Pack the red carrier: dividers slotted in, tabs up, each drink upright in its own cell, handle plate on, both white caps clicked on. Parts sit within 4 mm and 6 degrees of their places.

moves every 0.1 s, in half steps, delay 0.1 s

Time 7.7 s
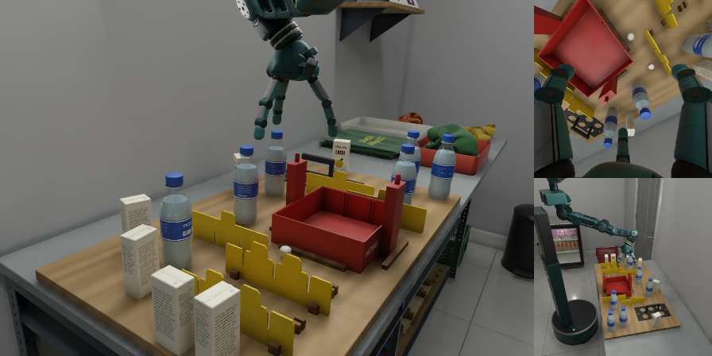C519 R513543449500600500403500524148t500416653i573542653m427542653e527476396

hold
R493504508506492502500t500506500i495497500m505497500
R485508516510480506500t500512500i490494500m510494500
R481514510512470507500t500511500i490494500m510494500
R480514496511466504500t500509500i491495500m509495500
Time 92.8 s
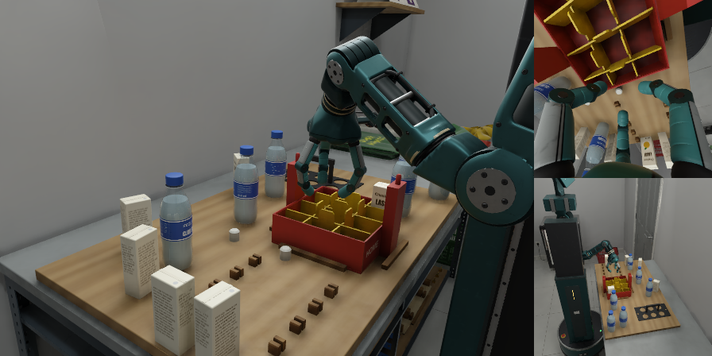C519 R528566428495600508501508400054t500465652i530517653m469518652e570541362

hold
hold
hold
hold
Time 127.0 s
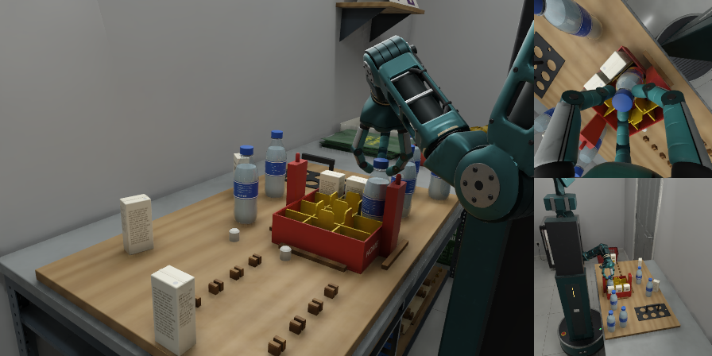C519 R560561449509597524467525409032t500476652i522513652m479512652e573540366

Ri504502501
Rt500498501m497502501
R500494500
R500484500
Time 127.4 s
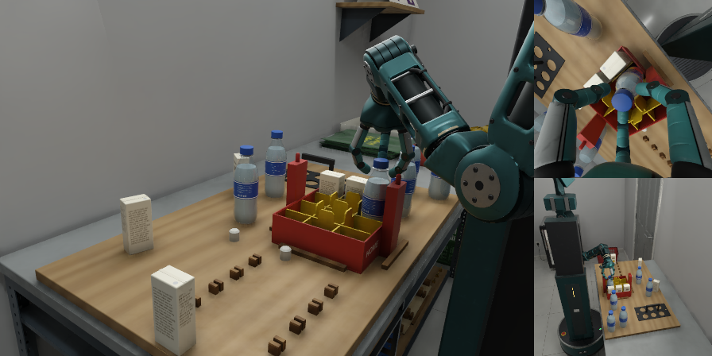C519 R560561448509597524467525409043t500470652i526515653m474515652e573540366

R500472500
R500464500
R501468498
R500484500t500499500
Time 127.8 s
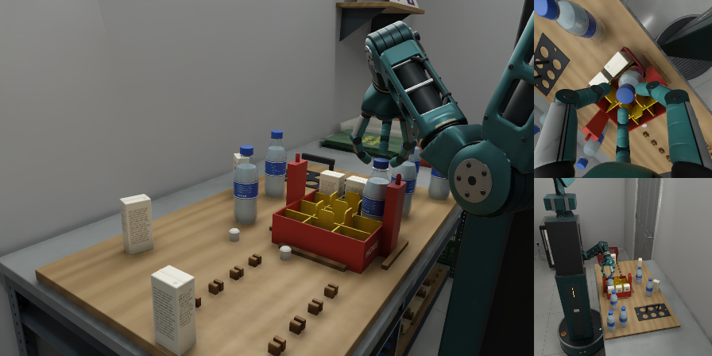C519 R560554448509597524467525409043t500470653i526515653m474515653e572539369

hold
hold
R493478497500498500500t500498500i502501500m499501500
R478462496500494500500t500493500i506504500m494504500
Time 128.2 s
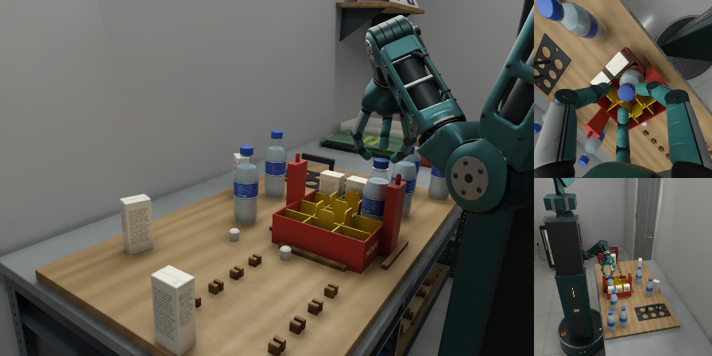C519 R559552448509597524468525409044t500469653i526515653m474515653e571539370

R445476492499482502500t500491500i508505500m492505500
R414498488500472504500
R399510484500468506500
R397514483500466506500
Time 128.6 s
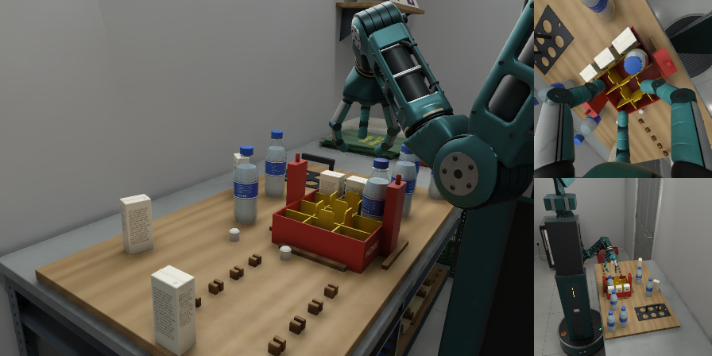C519 R543550446502597525484525404062t500460653i534520653m466520653e567538371

R397516483499466508500
R398514486499468508500
R398514486499470508500
R398516486499472508500
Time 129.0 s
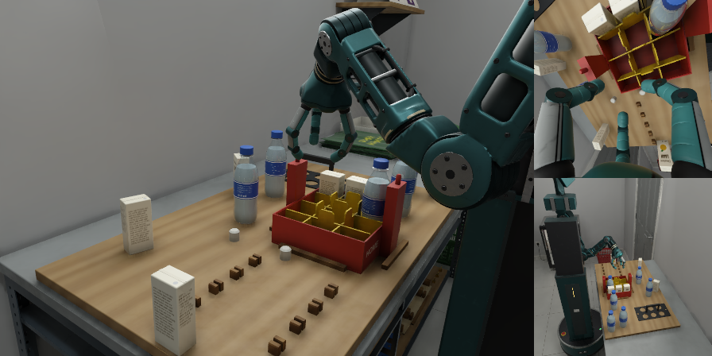C519 R520553442492597523506524403063t500460653i534520653m466520653e563537370

R398516486499472508500
R399514484500472506500
R399514484500474506500
R398514486497476507500
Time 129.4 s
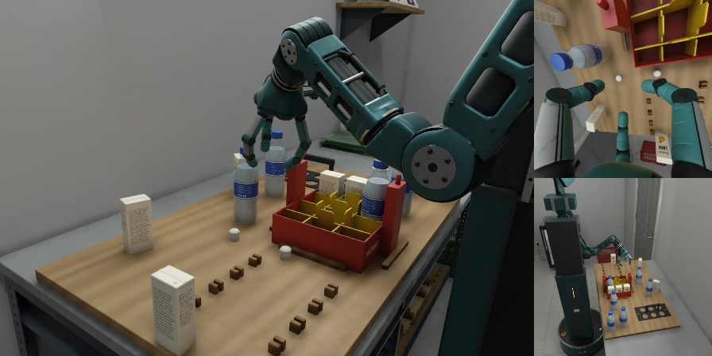C519 R498556439483597520525524406063t500460653i534520653m466520653e556535372

R398514486497476507500
R398514486497476507500
R398514486497478507500
R398514486497480507500
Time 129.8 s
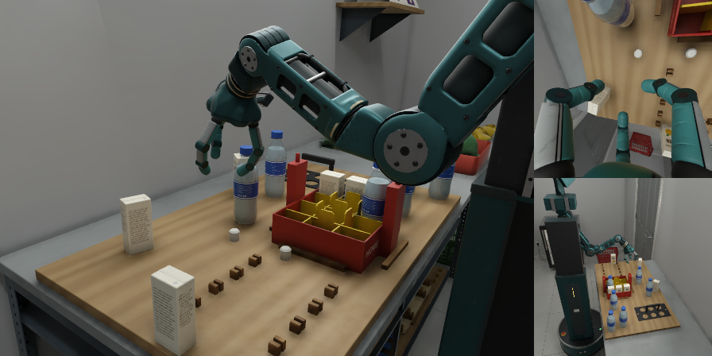C519 R475560436476596514540523411063t500460653i534520653m466520653e546530375

R398514486499480508500
R400514487498480506500
R402514488498482506500
R408514488497484507500
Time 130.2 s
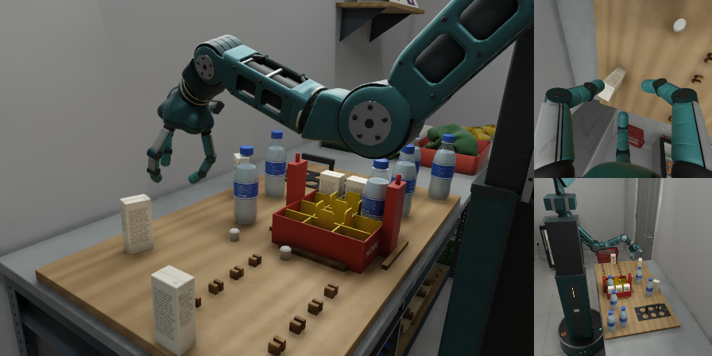C519 R453563432471595508552523417063t500460653i534520653m466520653e534522378

R429520489498488506500
R455522495499494504500
R477514498
R494504500501498503500
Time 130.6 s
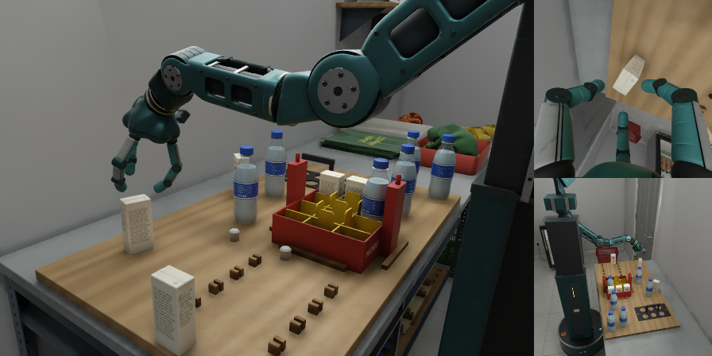C519 R441567430469595504556522420063t500460653i534520653m466520653e527515380

hold
hold
R499500502
hold
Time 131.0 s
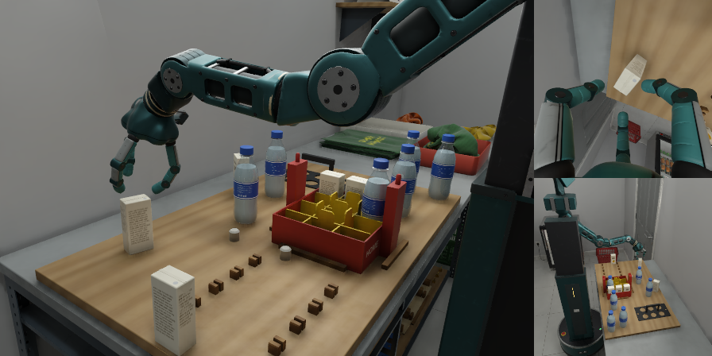C519 R441567430468594505557523421063t500460653i534520653m466520653e527515380

hold
R502534501
R502566501
R503570499
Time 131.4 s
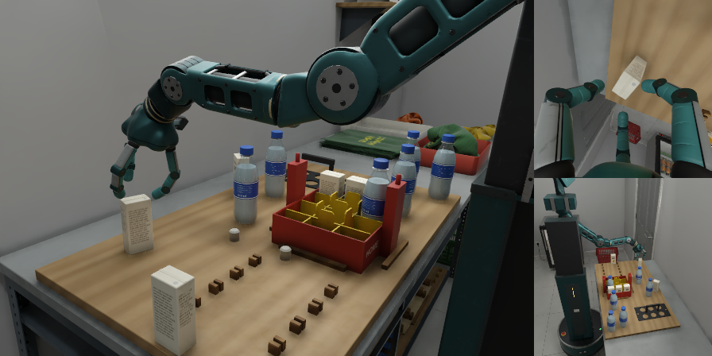C519 R441574431468595505557523421063t500460653i534520653m466520653e526515381

R502552501
R502528501
hold
hold
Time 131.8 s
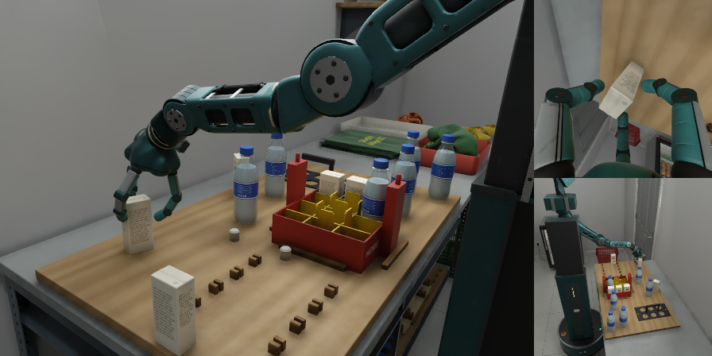C519 R442581431468594505556523421063t500460653i534520653m466520653e525513382

hold
R501500498
Rt500506500i495497500m505497500
hold
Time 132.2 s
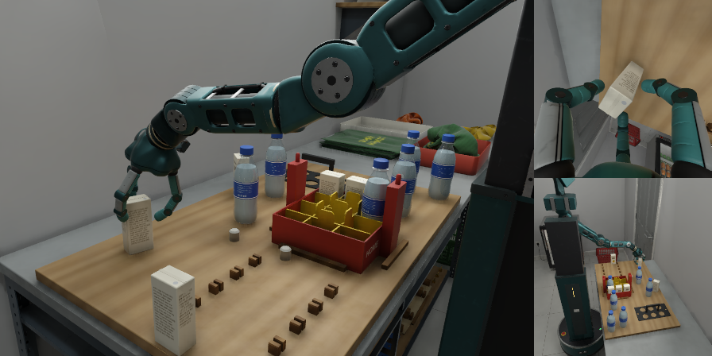C519 R442581431468594505556523421061t500461653i534519653m466519653e525513382

Rt500506500
Rt500506500i495497500m505497500
Rt500506500i495497500m505497500
Rt500506500i498499500m505497500
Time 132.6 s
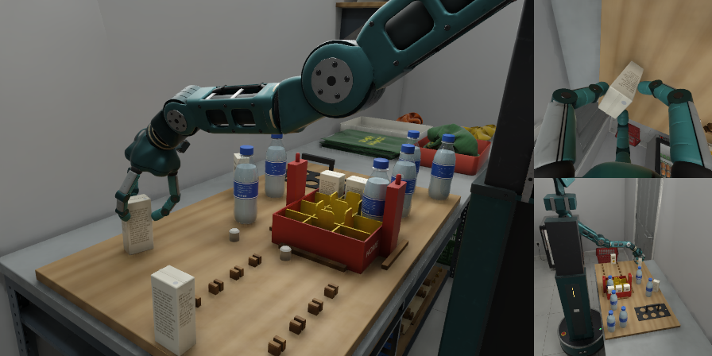C519 R442581431468594505556523421048t500468653i529517653m472516653e525513382

Rt500502499i498499499m502499499
Rt500515494i482489492m517490492
Rt500527487i467481481m531482481
Rt500535481i459476472m538478474
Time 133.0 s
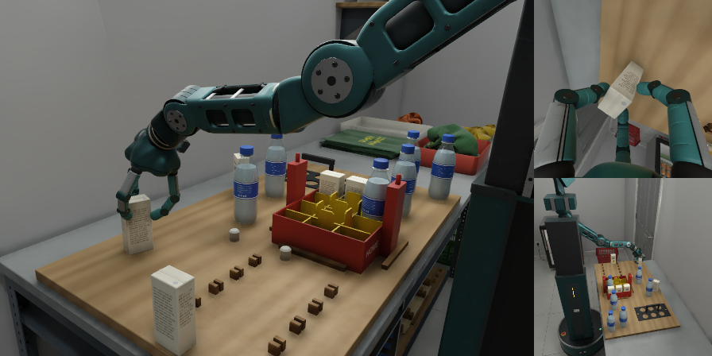C519 R442581430468595505556523421042t500469653i526515652m476514651e525513382

R500488500500502500500t500535481i462478474
R502470501
R518456503498508499500
R547454506498520499500i462477473
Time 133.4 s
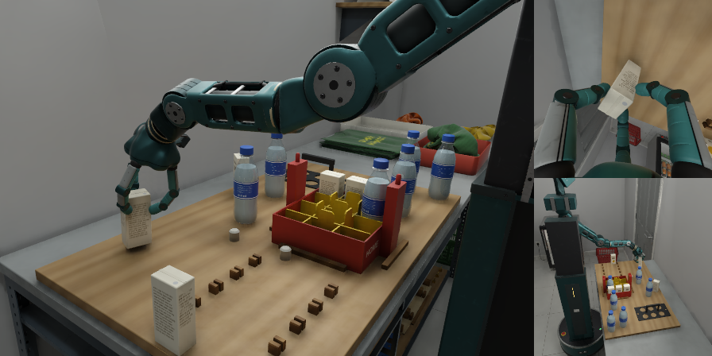C519 R443576431468595505554523419041t500471652i525515652m476514652e528516380

R572462507498530499500
R583472507496536499500
R585480507496540499500
R582484510496540499500
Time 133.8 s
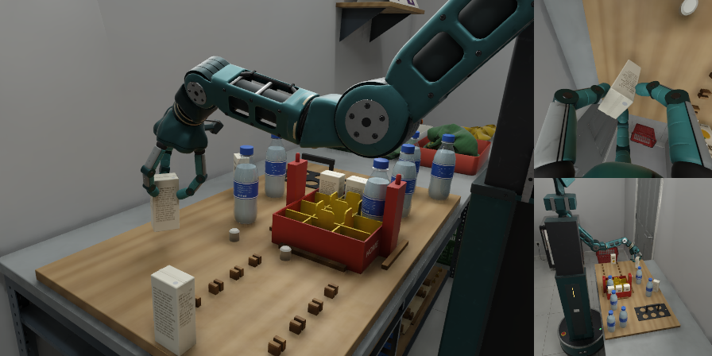C519 R460569432470595511532521408041t500471652i525515652m476514652e538526375

R582484510497538497500i462477473m536478473
R582484510497538497500i463477473m536478473
R580484510496540499500i463477473m536478473
R580484510496540499500i463477473m536478473
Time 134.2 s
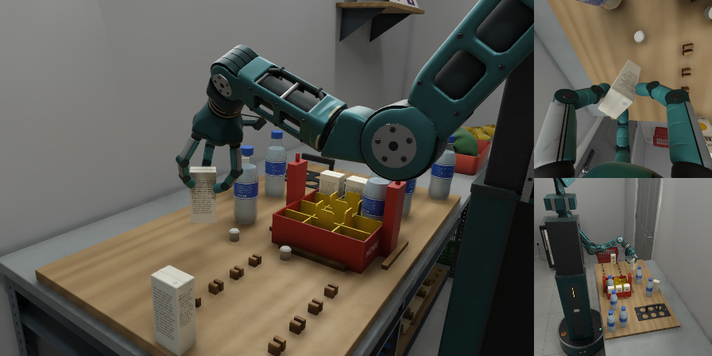C519 R477566435475596516505518402041t500471652i525515652m476514652e546531373

R578484509496538499500i463477474m536478473
R578484509496538499500i463477474m536478473
R575486510497540497500i463476474m536478473
R574486509497540497500i463476474m536478473
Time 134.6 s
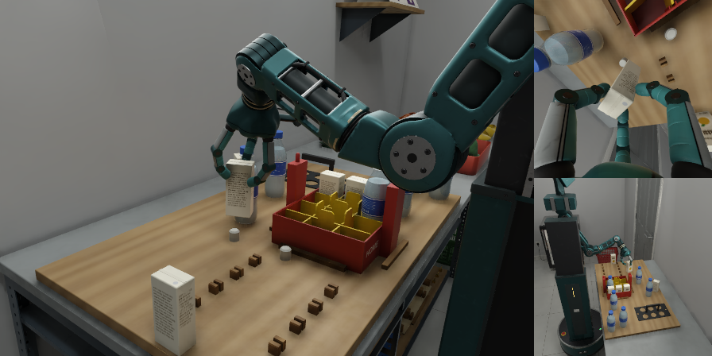C519 R494563437481596520476515404041t500471652i525515652m476514652e551533372

R572488509496540499500i463476474m536478473
R574492509496540499500i463476473m536478473
R567496509496536499500i463476473m536478473
R557504507498530499500i463476474m536477473
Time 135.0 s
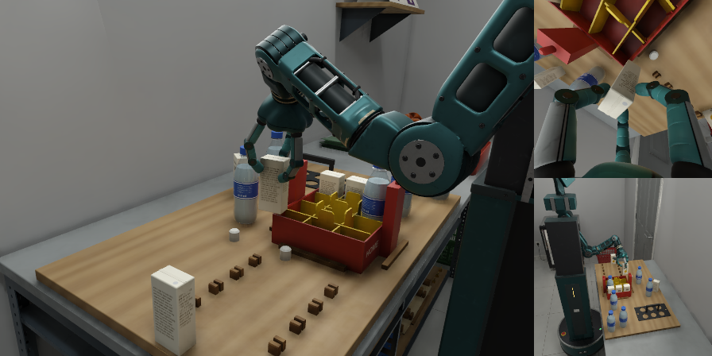C519 R510561439487597522450513414041t500471652i525515652m476514652e554535372

R539508504499522497500i463476474m536477473
R519506501499512497500i463476474m536477473
Ri463476474m536477473
Ri463476473m536477473
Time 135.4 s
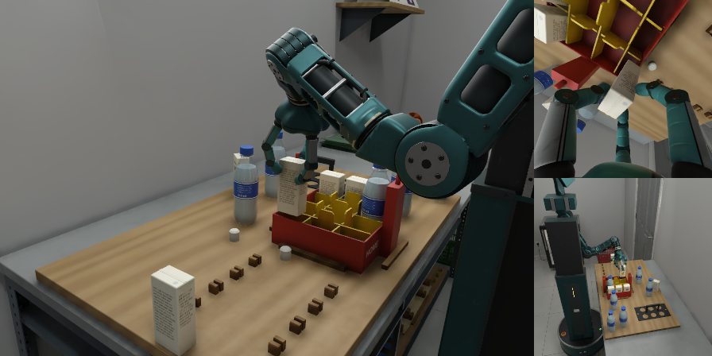C519 R515562439490597522442513420041t500471652i525515652m476514652e555535372

R500498500i463475473m536477473
Ri463475474m536477473
Ri464475474m536477473
R503500503502498501500i464475474m536477473
R506504507504496500500i464475473m536477473
R506506507i464475473m536477473
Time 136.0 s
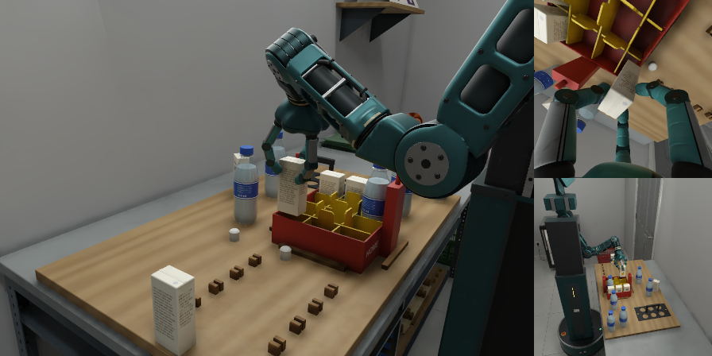C519 R515562440490597523442513419041t500471652i525515652m476514652e556535372

R503506503503500499500i464475474m536477473
Ri464475474m536477473
R500502500i464475474m536477473
R500510500i464475474m536477473
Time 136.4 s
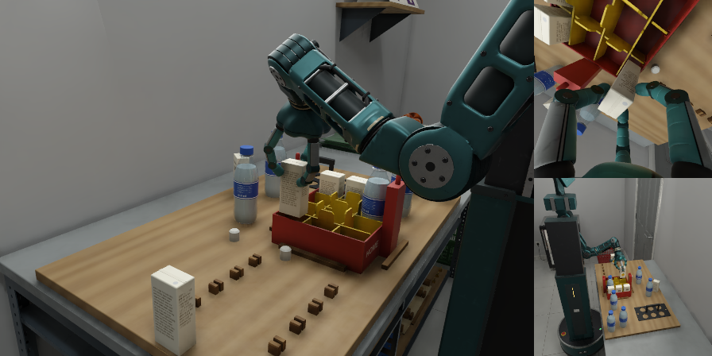C519 R516564441491596525443515419041t500471652i525515652m476514652e557536371

R501526498i464475474m536476473
R501542498i464474474m536476473
R503556499i464474474m536476473
R502558501i464474474m536476473
